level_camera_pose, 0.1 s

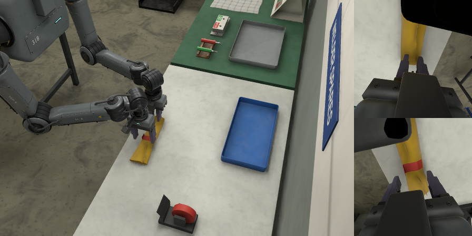R -139 1071 890, 6 100 -2, 94 -6 -35, 67. L -100 1083 1014, 0 100 0, -94 0 35, 23. Base. Camera 1976, 0 73 68, 100 1 0
R465768472506600498594494465067 L475771504500600500406500535023 B500500500

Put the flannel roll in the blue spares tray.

R462766461512599496593487465067 L473768501505600498406505535063
